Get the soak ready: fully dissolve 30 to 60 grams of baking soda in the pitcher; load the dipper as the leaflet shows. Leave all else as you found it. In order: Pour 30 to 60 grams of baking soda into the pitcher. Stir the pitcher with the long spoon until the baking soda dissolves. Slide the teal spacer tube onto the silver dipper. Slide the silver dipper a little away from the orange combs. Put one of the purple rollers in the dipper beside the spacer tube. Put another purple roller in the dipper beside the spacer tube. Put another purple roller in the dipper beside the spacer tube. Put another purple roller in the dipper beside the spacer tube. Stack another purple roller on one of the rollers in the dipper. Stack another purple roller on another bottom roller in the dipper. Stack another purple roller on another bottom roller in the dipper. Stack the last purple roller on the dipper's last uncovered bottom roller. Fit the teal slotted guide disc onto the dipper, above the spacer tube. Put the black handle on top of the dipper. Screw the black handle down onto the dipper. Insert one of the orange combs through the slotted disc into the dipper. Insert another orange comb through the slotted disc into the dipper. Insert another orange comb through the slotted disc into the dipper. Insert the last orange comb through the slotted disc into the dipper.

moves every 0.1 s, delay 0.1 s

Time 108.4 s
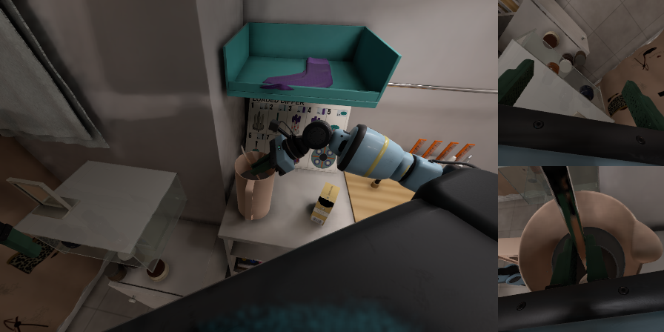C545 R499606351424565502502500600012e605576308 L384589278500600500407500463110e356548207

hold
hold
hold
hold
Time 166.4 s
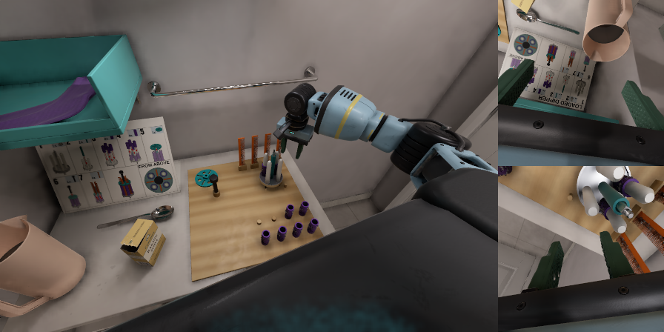C545 R538616377505600507415500553046e593561321 L384551277485591539407500463110e356538198

R509515463505500497500e528501484
R496516459505500497500
R488516456505500497500
R486516455505500497500
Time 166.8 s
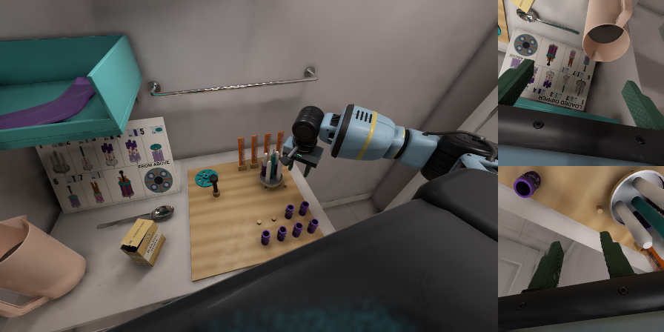C545 R538623359509598515415500553046e602563316 L384551276485591539407500463110e356538198

R487517456504500497500
R488518461504500497500
R489518467503500498500
R493515479502500499500
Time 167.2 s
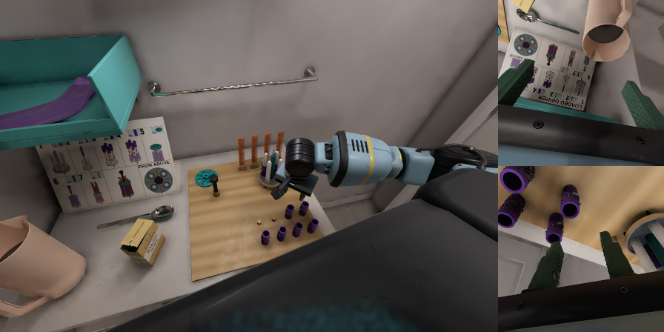C545 R533630342513597522415499553046e601569314 L384551276485591539407500463110e356538198

R496512489
R499507496500500499500
hold
hold
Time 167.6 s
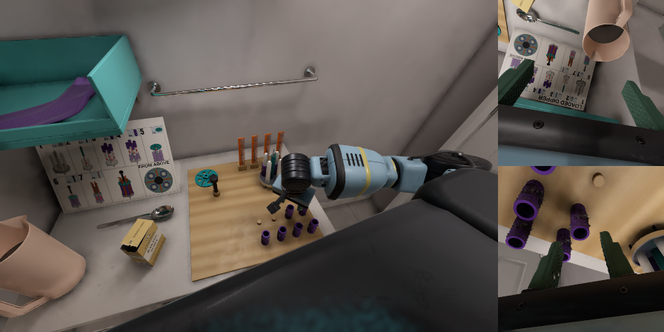C545 R532634339514596522415500553046e600571314 L384551276484591539407500463110e356538198

hold
R500508501500499500500
R500515501
R500518500e498503500
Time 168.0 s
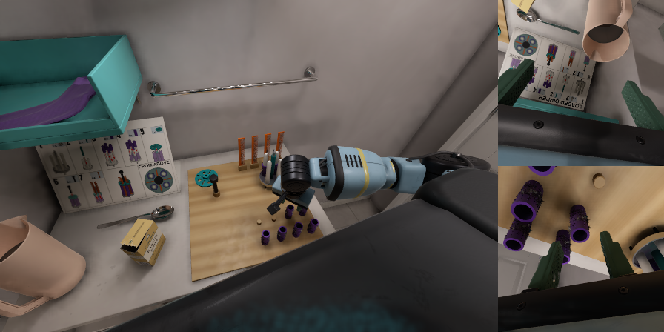C545 R532637339514596522415500553046e600572314 L384551276485591539407500463110e356538198

R500516500
R500512500500500501500
R500508500
hold
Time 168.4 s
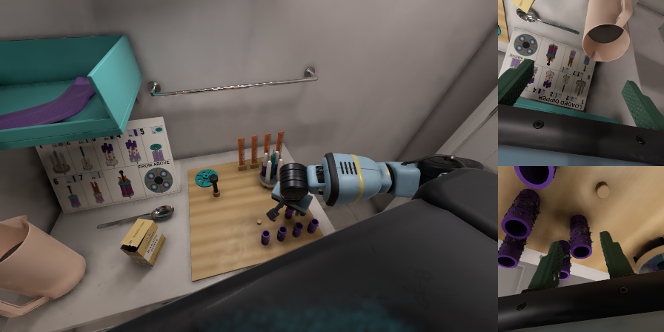C545 R532643339513597522415499552046e599573313 L384551276485591539407500463110e356538198

hold
R500500500500500500475
hold
hold
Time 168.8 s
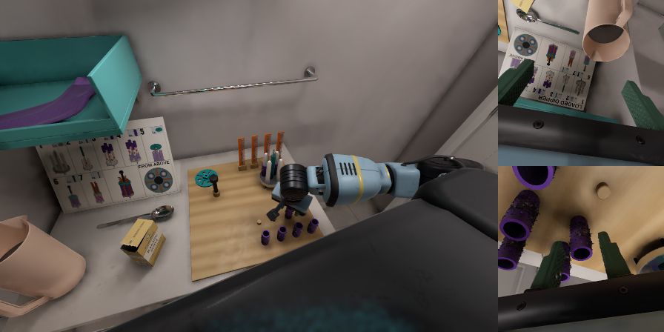C545 R532643339513597522415499552028e599573313 L384551276485591539407500463110e356538198

hold
R500497500
R498480502
R496463505500500500495
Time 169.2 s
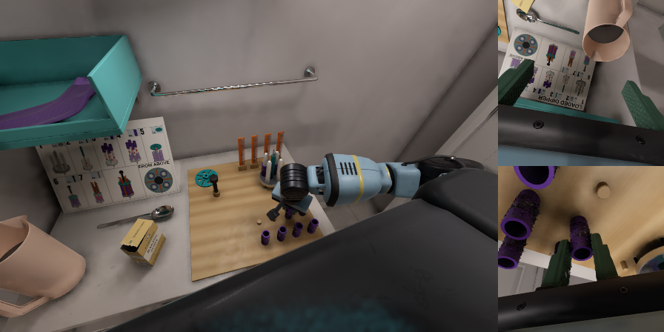C545 R532639339513597522415499552026e600572314 L384551276485591539407500463110e356538198

R492458512
R487462519
R482466526
R480469530e476488517
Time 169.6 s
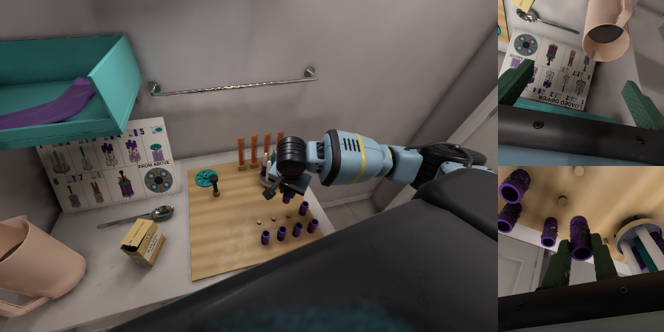C545 R528624346513597522415500552025e597568317 L384551276484591540407500463110e356538198

R479469532
R479469532
R480471531
R481473531
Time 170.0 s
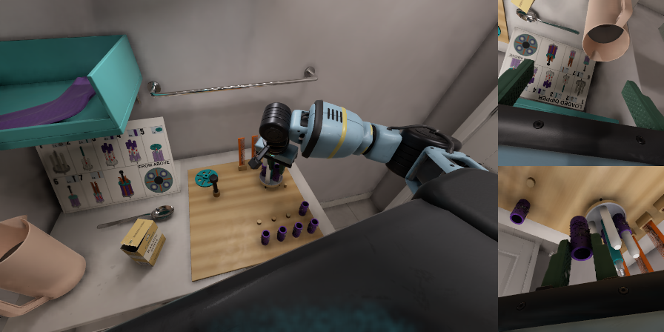C545 R517609361513597522415500552025e583562325 L384551276484591539407500463110e356538198

R487480529
R494488526
R501497520
R504502513
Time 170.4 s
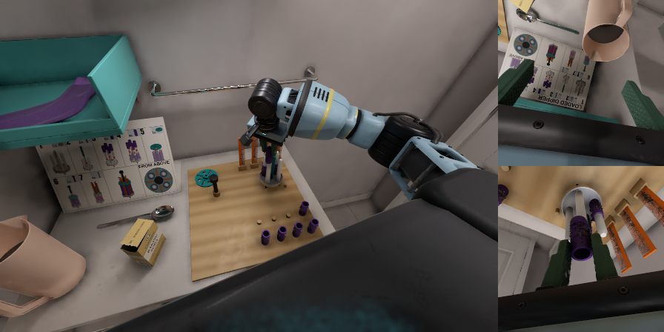C545 R514603372513597522415500552025e577559328 L384551276484591539407500463110e356538198

R503503506
hold
hold
hold
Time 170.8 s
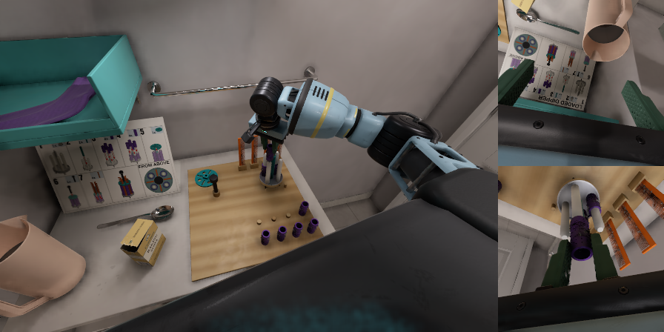C545 R515604374513597522415500552025e577559328 L384551276485591539407500463110e356538198

R500506499
R500513499
R500518499e501504499
R500522499
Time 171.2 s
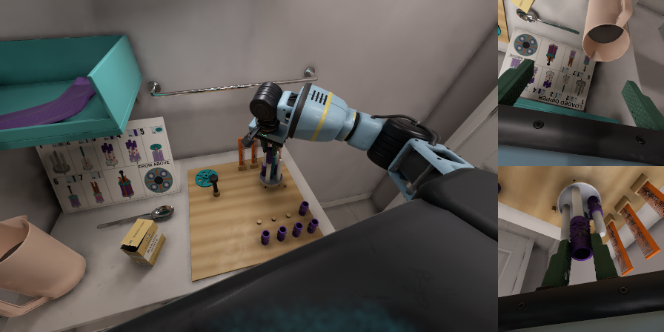C545 R515609374513597522415500552025e577561328 L384551276485591539407500463110e356538198

R500528500
R500535500
R500538500
R500538500
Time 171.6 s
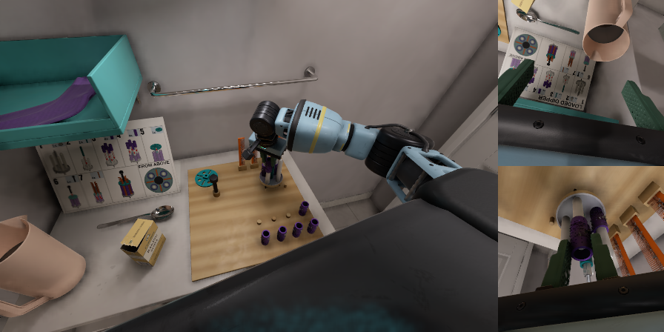C545 R515621373513597522415500552025e577565327 L384551276485591539407500463110e356538198

R500532500
R500525500
R500516500
R500509500500500500511
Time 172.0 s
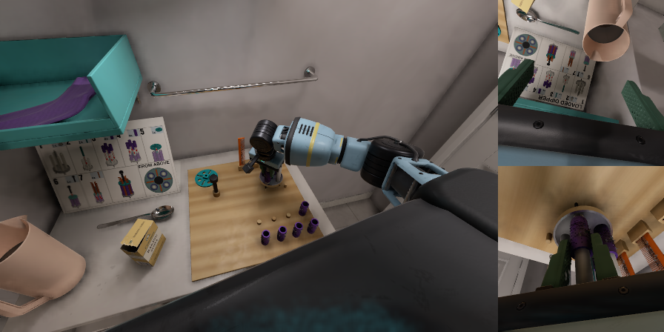C545 R515635373513597522415500552025e575572325 L384551276484591540407500463110e356538198

R500503500
hold
hold
hold
